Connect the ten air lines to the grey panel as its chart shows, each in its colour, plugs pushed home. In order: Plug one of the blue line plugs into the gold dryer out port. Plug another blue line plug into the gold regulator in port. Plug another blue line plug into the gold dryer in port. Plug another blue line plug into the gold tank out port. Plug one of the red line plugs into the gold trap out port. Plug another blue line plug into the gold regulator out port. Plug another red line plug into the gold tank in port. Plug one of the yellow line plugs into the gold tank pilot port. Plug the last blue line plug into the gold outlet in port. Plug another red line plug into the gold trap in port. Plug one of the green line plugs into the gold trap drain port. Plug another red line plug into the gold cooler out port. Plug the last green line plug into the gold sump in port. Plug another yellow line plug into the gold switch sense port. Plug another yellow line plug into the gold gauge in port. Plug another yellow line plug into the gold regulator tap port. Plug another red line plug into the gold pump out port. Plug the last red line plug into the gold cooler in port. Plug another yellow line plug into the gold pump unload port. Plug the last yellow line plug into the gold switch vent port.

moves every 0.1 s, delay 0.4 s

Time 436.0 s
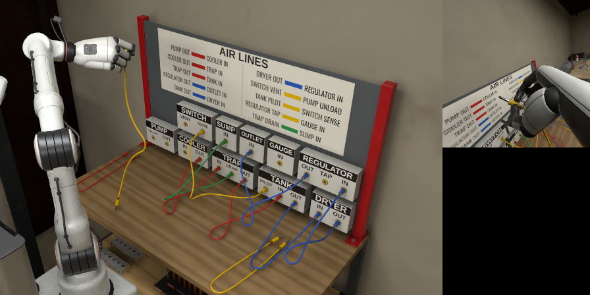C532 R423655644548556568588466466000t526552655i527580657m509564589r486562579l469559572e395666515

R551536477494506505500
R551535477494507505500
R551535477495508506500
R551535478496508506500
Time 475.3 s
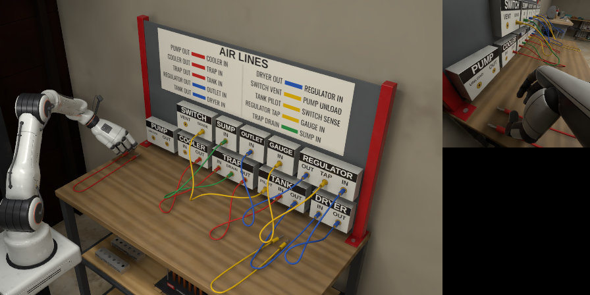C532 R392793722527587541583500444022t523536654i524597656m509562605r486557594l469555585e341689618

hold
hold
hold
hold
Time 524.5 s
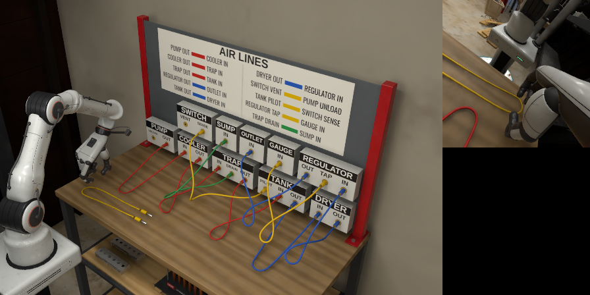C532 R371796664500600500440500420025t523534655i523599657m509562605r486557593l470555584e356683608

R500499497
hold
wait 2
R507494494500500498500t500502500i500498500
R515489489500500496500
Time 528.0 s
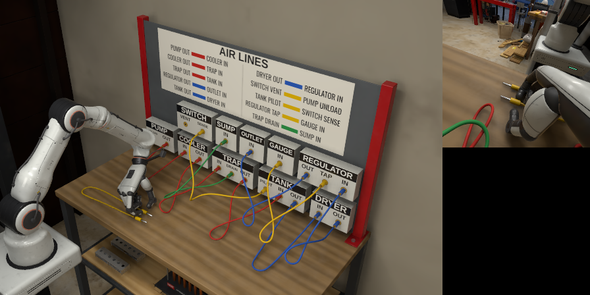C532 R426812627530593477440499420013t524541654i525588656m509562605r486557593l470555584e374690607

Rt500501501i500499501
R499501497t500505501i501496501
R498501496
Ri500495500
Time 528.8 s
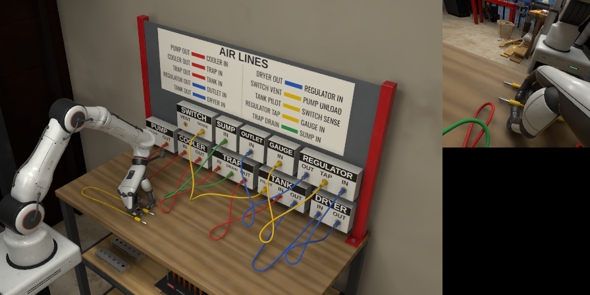C532 R426812627530593477440500420004t525548655i526586656m509561605r486557594l470555584e374690607

Rt500506497i501494496m500500496r500501496l501501497
Rt501512494i502489493m500499495r500500496l501501496
Rt501513494i502488493r500500496
Rt501513495i502488495m500500495r500500496l501501496
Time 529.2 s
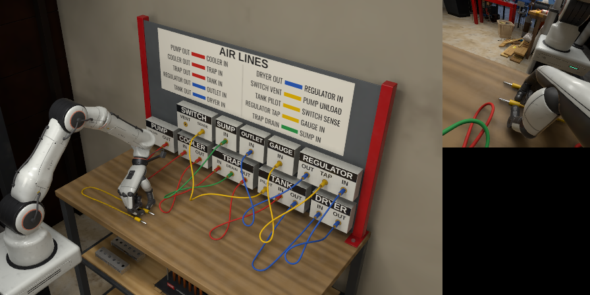C532 R426812627530593477440500420001t525549655i526581657m509561605r486557594l470555584e374690607

Rt501513495m500500495r500500496
Rr500501496l501501497
Ri502488494m500500496r500501496l500501497
R499499499m500500496r499501496l500501497
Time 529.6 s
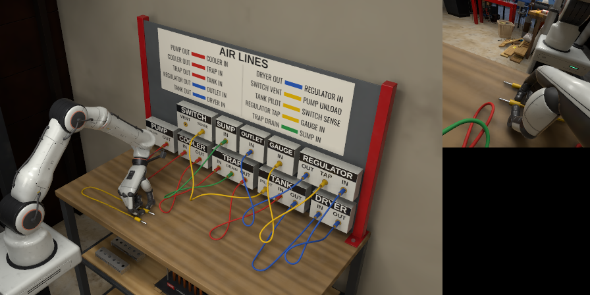C532 R426812627530593477440500420000t525551653i526580655m509561601r486557590l470556580e374690607

R498492500501500499500
R496483502503499498500t501512495i502489494m500501496r499501496l500501497
R491472507504495498500t501507497i501493497
R486466513505491498500t501505498i501495498r500502497l500501498
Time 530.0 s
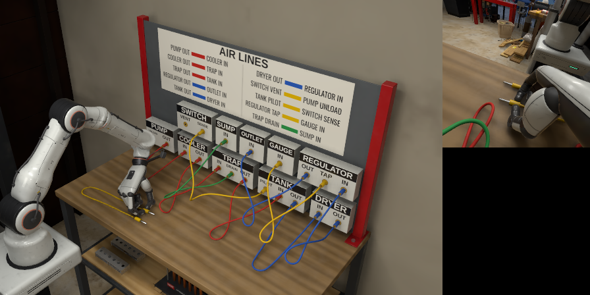C532 R426812627530593477440500420000t525551653i526580656m510561595r486558584l470558576e374690607

R478467520504485498500t501506498m500502498r500502499
R473472525503480499500t501508497i502493496r500502499
R469476529502477500500t501509496i502491495
R469479531502476500500t501511495i502490495
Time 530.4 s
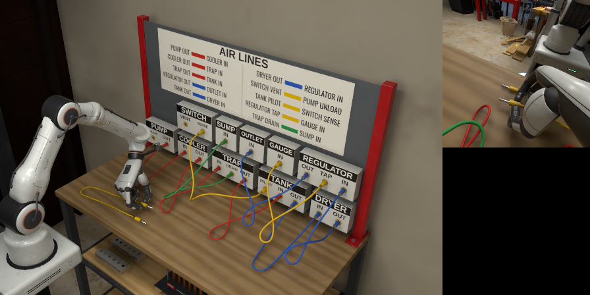C532 R423804630533593483445505417000t525551654i526580656m510562590r486559580l469559573e370685603

R470483533501475500500t501512494i501489494
R472486535500474501500t502514494i502487494
R474490537500475501500
R477492539500475501500t502514494
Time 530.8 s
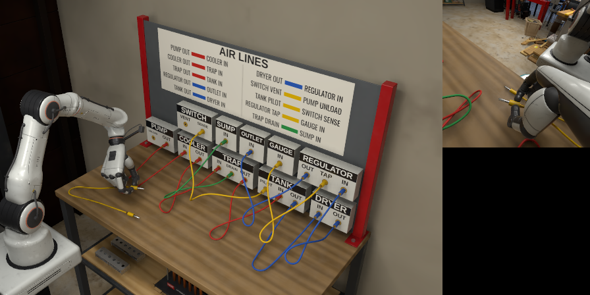C532 R411792642537593499473510404000t525550654i527580656m510564589r486561579l469560572e357677597

R480494544499475501500i502487493
R484496549499475500500
R491500553498476499500
R497504556498477499500
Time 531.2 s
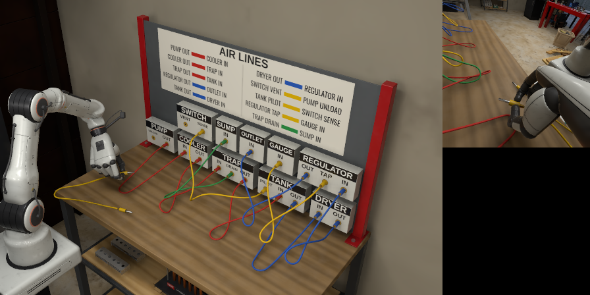C532 R401787656535593511506510401000t525551654i526580656m510564589r486561579l469560572e348675595

R504508557498479499500
R509509557499481499500
R515510554499484498500
R519511551500487497500
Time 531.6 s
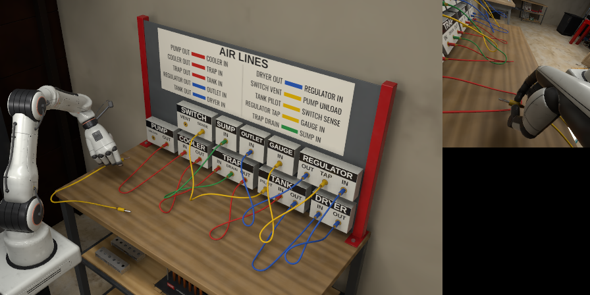C532 R393786681528594520546506411000t525551654i526580656m510564589r486561579l469560572e344678602

R521512548501489497500
R523512543502491498500
R524511538503494498500
R525509533504496497500
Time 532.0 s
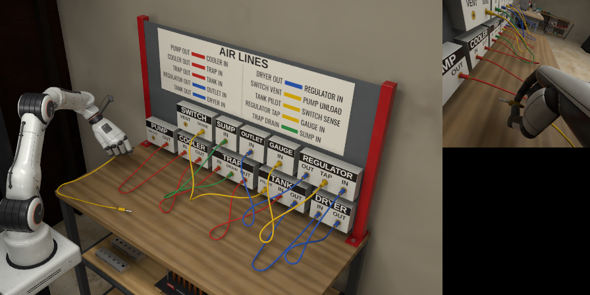C532 R397791706524595522567501426000t525551654i526579656m510564589r486561579l469560572e344688617

R521506524504498498500
R516504515504500499500
R509501506
hold
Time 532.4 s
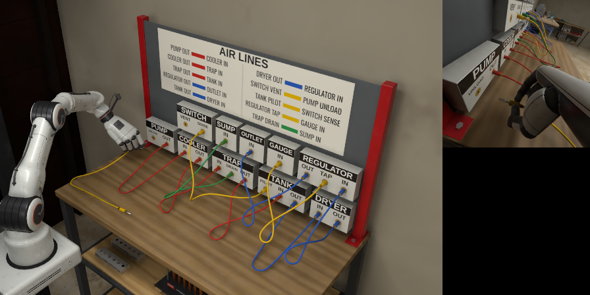C532 R406796725524594525575499434000t525551654i526579656m510564589r486561579l469560572e348702629

R502499498t502513494i502488494
Rt501508497i501492497
R501499499501500499500t501506497i501494497
hold
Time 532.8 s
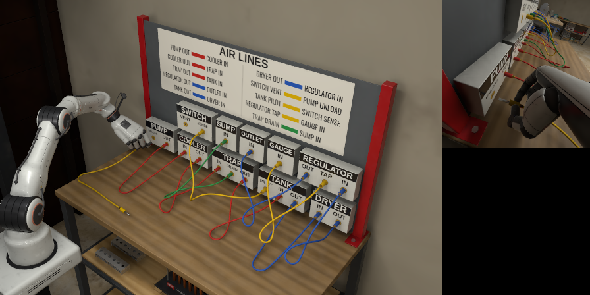C532 R411798732525593528576500435000t525551654i526580656m510564589r486561579l469560572e350709634

hold
R502498502
R504497505501501500500
R505497506
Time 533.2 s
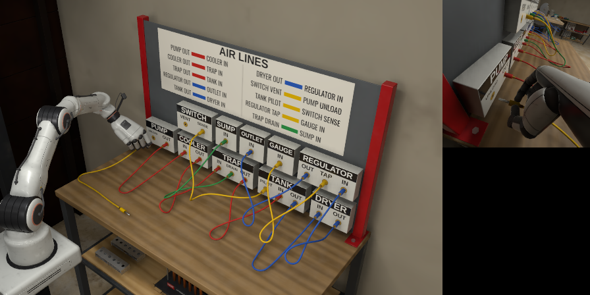C532 R411798732525592529576500435000t525550654i526580657m510564589r486561579l469560572e350709633

R505498505501501499500t501508497
R505498504t501507497
R504499504
R503498502501500500500
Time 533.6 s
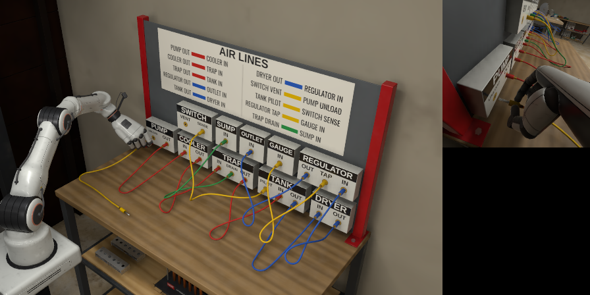C532 R412798733526592530575500434000t525550654i526580656m510564589r486561579l469560572e351710634

hold
hold
R500499499
R500499500
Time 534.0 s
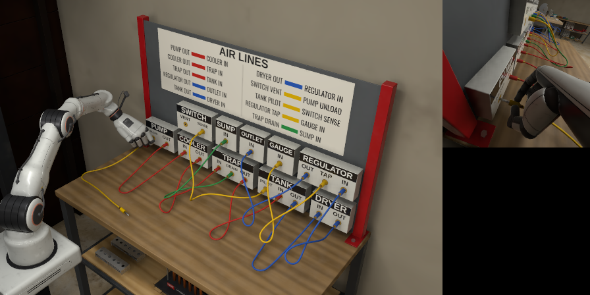C532 R414797736527592530575500433000t525550654i526580656m510564589r486561579l469560572e351714636

R501497502
R502496503
R503497504
R505499504t501509496i501493496
R504499503t502510496i502491496
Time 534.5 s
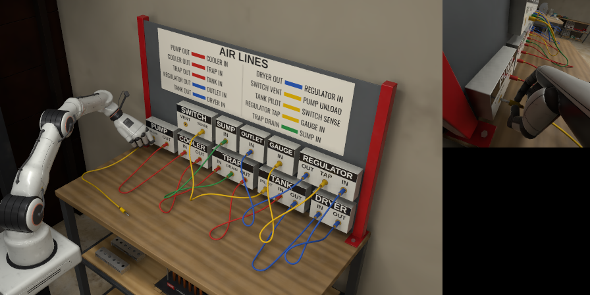C532 R414797736527591530575500433000t525550654i526580656m510564589r486561579l469560572e352714636

R503500501t503511496i502490495
Rt503512495i502489494
Rt503513494i502487493
Rt504514494
